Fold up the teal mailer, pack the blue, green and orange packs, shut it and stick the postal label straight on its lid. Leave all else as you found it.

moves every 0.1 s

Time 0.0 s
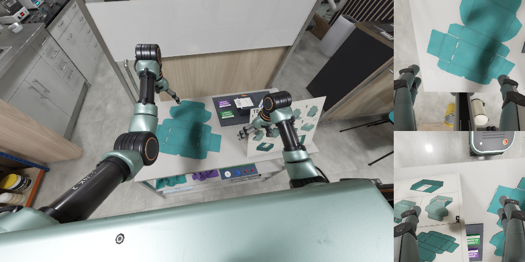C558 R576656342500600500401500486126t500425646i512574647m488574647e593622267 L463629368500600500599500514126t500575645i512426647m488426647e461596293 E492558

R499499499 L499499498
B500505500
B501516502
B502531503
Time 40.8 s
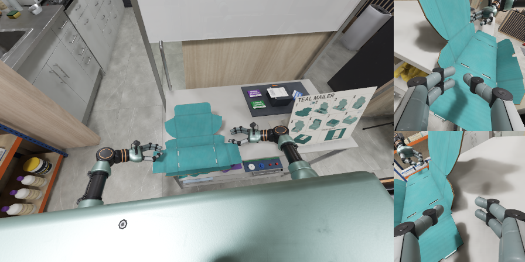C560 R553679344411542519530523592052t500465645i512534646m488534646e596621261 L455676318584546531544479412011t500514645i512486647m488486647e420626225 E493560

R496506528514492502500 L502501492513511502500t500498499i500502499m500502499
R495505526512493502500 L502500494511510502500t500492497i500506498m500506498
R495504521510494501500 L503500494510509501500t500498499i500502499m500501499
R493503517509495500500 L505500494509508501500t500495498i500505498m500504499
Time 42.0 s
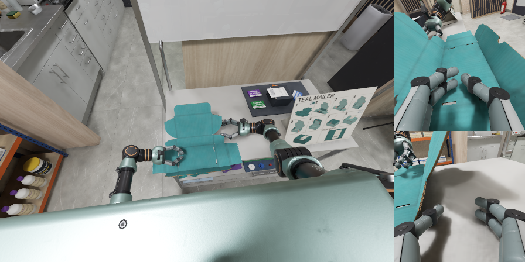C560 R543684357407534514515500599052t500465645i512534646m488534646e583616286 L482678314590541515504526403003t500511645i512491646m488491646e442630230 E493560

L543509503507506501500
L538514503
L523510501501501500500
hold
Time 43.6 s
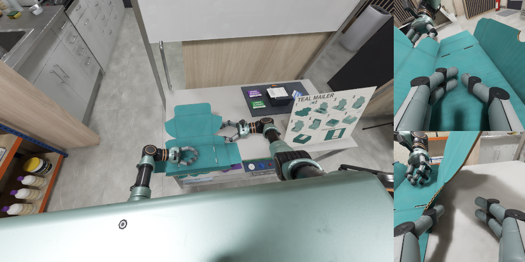C560 R540681351406534503503500600052t500465645i512534646m488534646e583618284 L501685316591539512497535406004t500511646i512490646m488490646e453630238 E493560

R478494478500482500500
R474493485500484500500t500500501
R480496489499491500500t500503500i500497500m500497500 Lm500499502
R489499492t500507499i500494500m500494500
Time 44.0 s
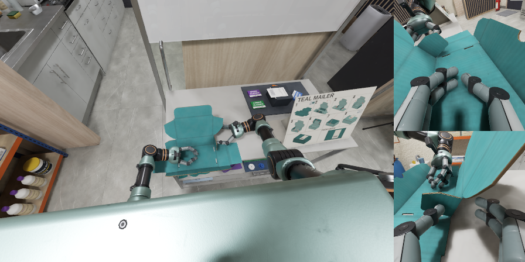C560 R532679342408534480479500598051t500466646i512534646m488534646e577619285 L501685316591539512497535406004t500511646i512490646m488491646e453630238 E493560

R494500492500501500500t500513497i500489499m500489499
R495500493t500514497i500489498m500489498
R495501494500502500500t500512497i500490498m500490498
R495501494500502500500t500496502i500502501m500502501 Lm500498502
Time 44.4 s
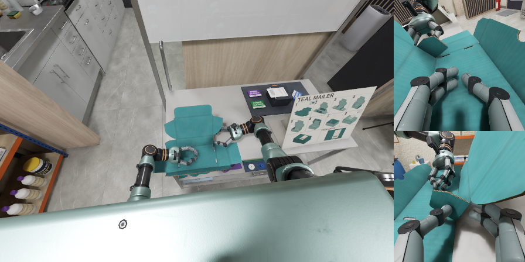C560 R529679339408534481479500598028t500479643i512525645m488524645e577622280 L501685316591539512497535406004t500511646i512490646m488491646e453630238 E493560

R495502494500504500500t500496502i500501501m500503501
R496503493500507500500t500498501i500499500m500501501
R496503492500508500500t500505499i500495499m500496499
R497503493500508500500t500506499i500494499m500495499
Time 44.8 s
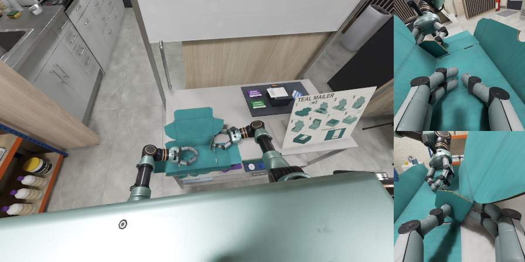C560 R527680336407535489488500599029t500479644i512525646m488523646e579625271 L501685316591539512497535406004t500511646i512490646m488491646e453630238 E493560

R496503493500508501500t500510497i500490498m500491498
R496503493500507500500t500515494i500485496m500488497 Lm500497502
R494503495500506500500t500516493i500483495m500488496
R493502497500504500500t500510495m500489496
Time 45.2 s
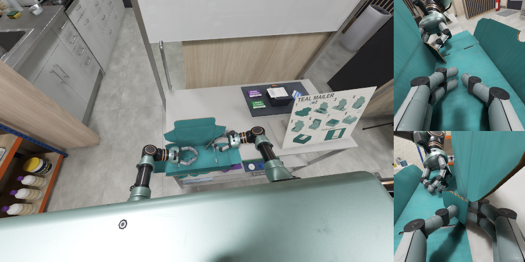C560 R526681334406535499499500600007t500491640i512516644m488516644e580627263 L501685316591539512497535406004t500511646i512490646m488491646e453630238 E493560

R492502498500503500500t500504499i500493498m500490497
R492502498500502500500t500507498i500491498m500486496
R492502499499502500500i500493499
R491502499499502501500t500507499i500492498m500486496 Lm500496502
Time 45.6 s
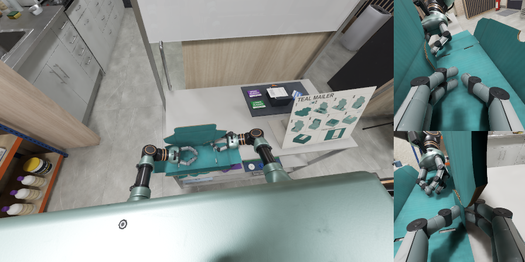C560 R524681334406535503503499600000t500495639i512511643m488513643e579628260 L500685316591539512497535406004t500511646i512490646m488491646e452630238 E493560

R489502499t500508498i500491497m500485495
R487502499500501500500i500489497
Rt500510496i500488496m500487496
R491502498499500500500 Lm500496503
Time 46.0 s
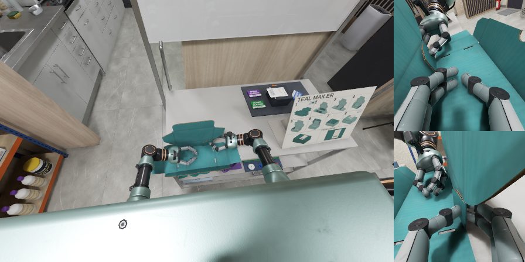C560 R522681334406534505505499600000t500496639i512512644m488513644e578628259 L500685317591539512497535406004t500511646i512490646m488491646e452630237 E493560

L501507498m500496503
R493502498t500508497
R495502498t500506498i500489496m500488496 Lm500496503
R497502498t500504499i500492498m500492498
R498502498t500501499i500497499m500497499
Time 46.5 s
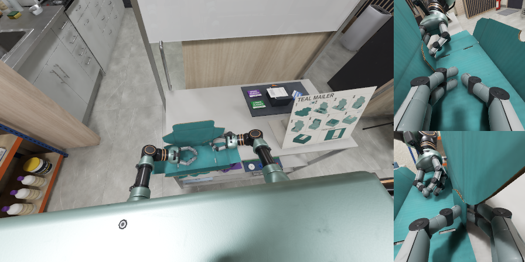C560 R523681334406534505506499600000t500496640i512512645m488513644e578628259 L500685316591539512497535406004t500511646i512490646m488490646e453630237 E493560

R500502498t500500499i500500499m500500499 Lm500496503
R502502498t500499500i500501500m500501500
R504502498i500499500m500499500
R511501499t500499500i500500499m500500499
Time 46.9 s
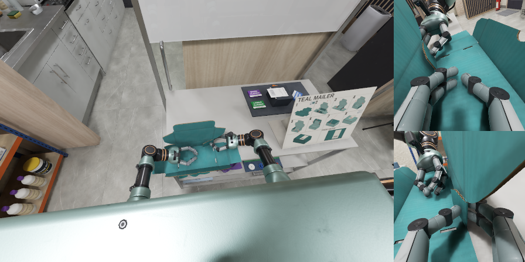C560 R524681334406534505505500600004t500494640i512515645m488517645e580628259 L501685316591539512497535406004t500511646i512490646m488489647e453630237 E493560

R519501500t500497500i500501499m500501499
R524501502 Lm500497502
R526500503t500495500i500501499m500501499
R531498501500501500500t500482504i500512500m500512501
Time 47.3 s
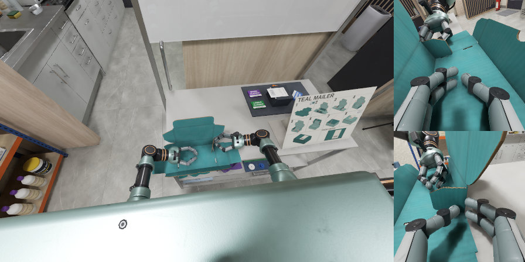C560 R533682334406534505505500600009t500491640i512517645m488518644e585626261 L501685316591539512497535406004t500511646i512490646m488489647e453630237 E493560

R536498494500502500500t500479505i500514502m500513502
R532499478500506500500t500482504 Lm500497501
R522500463500509500500t500490502i500506501
R517500454500510500500t500495501m500503500 Lm500497502
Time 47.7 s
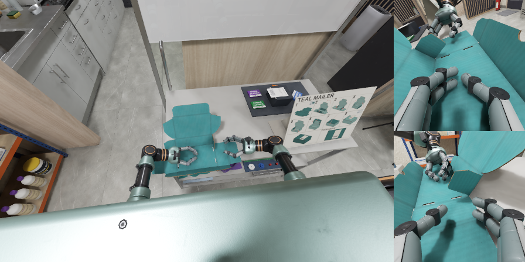C560 R545681326407535512513500599043t500470645i512530646m488530646e595624249 L501685316591539512497535406004t500511646i512490646m488490646e453630237 E493560

R516500453500510501500m500502500
R516501455500509501500t500498500i500501500
R517502454500509501500
R514501455500508501500t500499500
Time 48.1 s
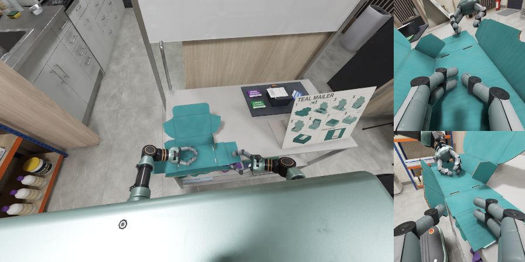C560 R553681307410535525527500596046t500468645i512531646m488532646e606615228 L501685316591539512497535406004t500511646i512490646m488489647e453630238 E493560

R510502454500506500500 Lm500499502
R504503455500503500500
R498504456
R482505470 Lm500499501
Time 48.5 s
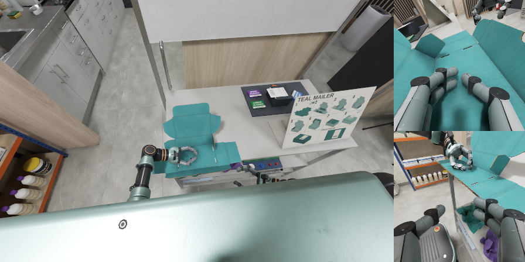C560 R555682289411535531533500595047t500468645i512531646m488532646e610606214 L500685317591539512497535406004t500511646i512490646m488489647e453630238 E493560

R469505485
R476504496
R491501500
R499500502
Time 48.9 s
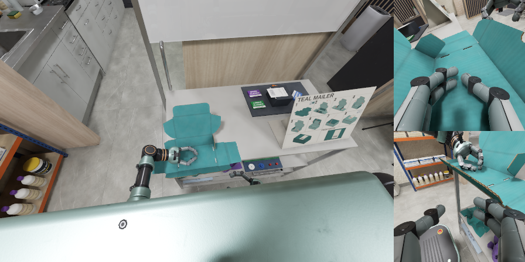C560 R546684283411534531533500595047t500467645i512531646m488532646e604608209 L501685317591539512497535406004t500511646i512490646m488489647e453630238 E493560

Lm500500501
hold
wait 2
R500501502 Lm500500501
hold
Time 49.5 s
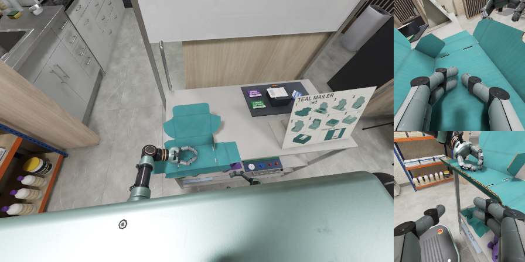C560 R546684283411534530532500595047t500467645i512531646m488532646e604609209 L501685317591539512497535407004t500511646i512490646m488489647e453630238 E493560

hold
hold
R495496513500499500500t500496500i500504500m500504500
R490492524500498500500 Lm500501501
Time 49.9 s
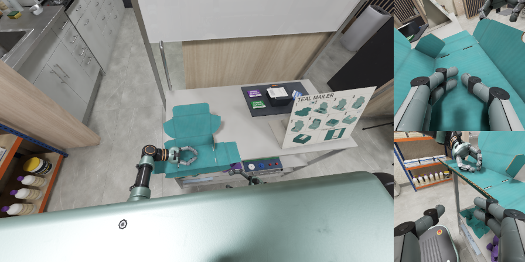C560 R545683287411534530531500595050t500466645i512533646m488533646e603609210 L501685317591539512497535407004t500511646i512490646m488489647e453630238 E493560

R487491528500498500500
R485491527
R480491521
R476491514i500501500
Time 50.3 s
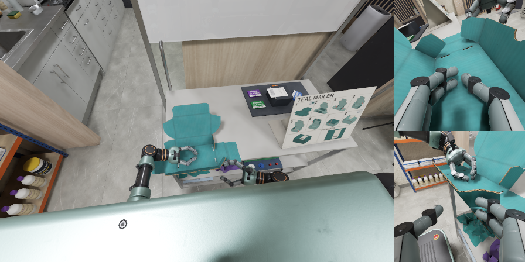C560 R537680296410534528530500595054t500464645i512535646m488535646e599614214 L500685317591539512497535407004t500511646i512490646m488490647e453630238 E493560

R480494510t500504500i500497500m500497500
R488498508t500508499i500493500m500494500
R492500506t500515497i500488498m500489498
R493501506t500516496i500487498m500487498
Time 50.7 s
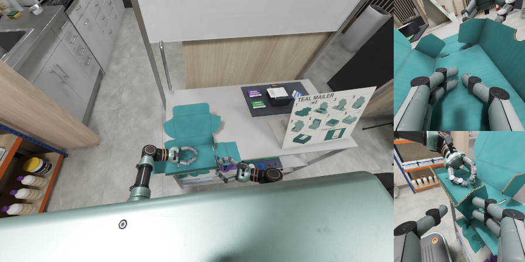C560 R532679299411534529530500595036t500474644i512527645m488528645e595617215 L501685317591539512497535407004t500511646i512490646m488490647e453630238 E493560

R493501506t500507499i500493499m500494499
R493501506t500495503i500504502m500501502
R494502506500499500500t500491503i500506502m500504502
R494503506500497500500t500495503i500503502
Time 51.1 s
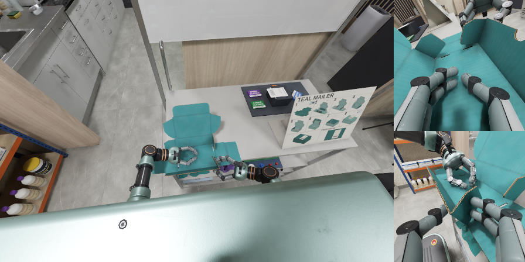C560 R529679301410534528529500596037t500473645i512527646m488526646e591619217 L501685317591539512497535407004t500511646i512490646m488490647e453630238 E493560

R494504507500497500500t500503500i500497500m500498500
R495504507500497500500t500507498i500494499m500496499
R495504507500497500500t500507498
R495504506500497500500m500496499 Lm500501500
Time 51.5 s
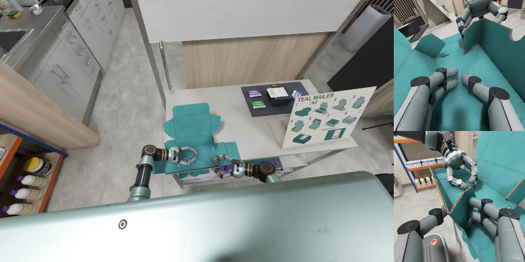C560 R527681303409534523525500597030t500476644i512523646m488523646e589622221 L501685317591539512497535407004t500511646i512490646m488490647e453630238 E493560

R494503505500497500500t500505499i500496499
R494502502499497500500t500506499m500497500
R493501501500497500500t500506499i500496500m500496500 L501507499
R493501501500497500500t500506499i500495500m500495500
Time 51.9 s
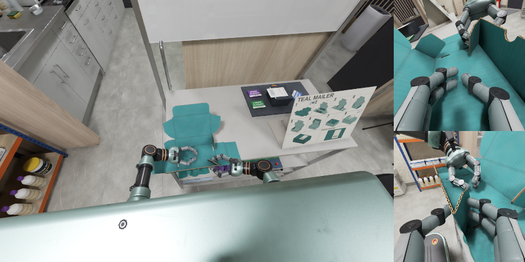C560 R525682303408534520521500598024t500480644i512520645m488521645e586623223 L501685317591539512497535407004t500511646i512490646m488490646e453630238 E493560

R494501500t500506499i500495499m500494499
R495501499500498500500t500507499i500494499m500494499
R495500499500498500500t500508498i500494498m500493498
R495500500500498500500t500507498i500494499m500493498
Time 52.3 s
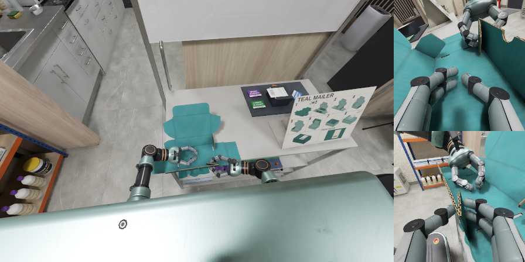C560 R523682302407534516517500599010t500487643i512513644m488515645e585624224 L501685317591539512497535407004t500511646i512490646m488490646e453630238 E493560

Rt500507498i500495499m500493498
Rt500506498i500495499m500493498
Rt500506499i500495499m500493499 Lm500501501
Rt500507498i500495499m500492498
Rt500509497i500494498m500491497
Rt500510496i500493497m500490496 Lm500502501
Rt500511496i500492497m500489496
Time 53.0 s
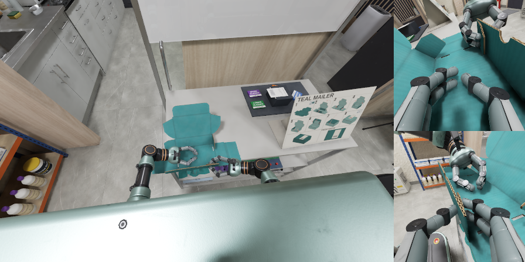C560 R523682302407534515516500599004t500490642i512509644m488512645e584624224 L501685317591539512497535407004t500511646i512490646m488490646e453630238 E493560

R499499502i500491496
R501499502t500508497i500493497m500491497 Lm500501501
R502499503t500504499i500497499m500496499
R503500503t500500499i500501500m500500499
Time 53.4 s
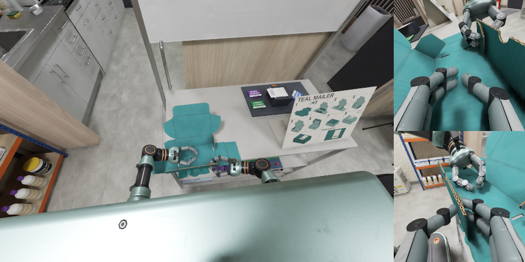C560 R524682303407534515516500599005t500489643i512509644m488512645e585624225 L501685317591539512497535407004t500511646i512490646m488489647e453630238 E493560

R504500503t500500499m500501500
R505500503t500499499i500502500m500502500
R509499504t500502499i500501500m500501500
R515499505t500501499i500502500m500501500 Lm500503500
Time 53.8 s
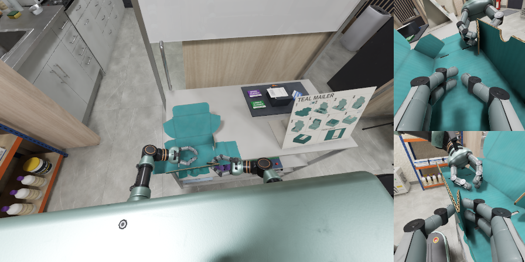C560 R526682304407534516516500599011t500485644i512511644m488515645e587624225 L501685317591539512497535407005t500511646i512490646m488488648e453630238 E493560

R518500505t500501499i500503500m500502500
R517500503 Lm500504499
R514500502t500502498
R512500501 Lm500505499
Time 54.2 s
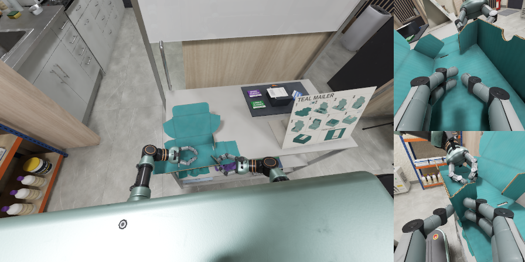C560 R533682305407534516517500599015t500484643i512514645m488516645e592622227 L501685317591539512497536407005t500511646i512490646m488488647e453630238 E493560

R519498501t500493500i500509501m500508501
R530493501t500486501i500514502m500512501 Lm500505499
R529492501t500485502i500513502m500512501
R515496501t500491502i500509501 Lm500506498
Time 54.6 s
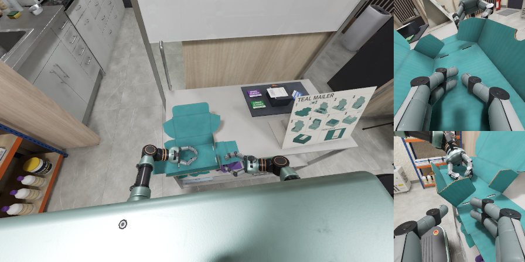C560 R543679305407534516516500599039t500471644i512527646m488527646e601619228 L501685317591539512497536407005t500511646i512490646m488489647e453630238 E493560

hold
Rm500502500
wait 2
Lm500506499
Lm500506498
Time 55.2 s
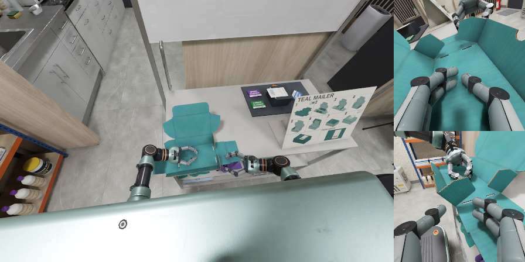C560 R544680305407534516517500599044t500469645i512530647m488530646e601618228 L501685317591539512497536407004t500511646i512490646m488489647e453630238 E493560

R499499499 Lm500507498
hold
R500500500
hold
R500500502
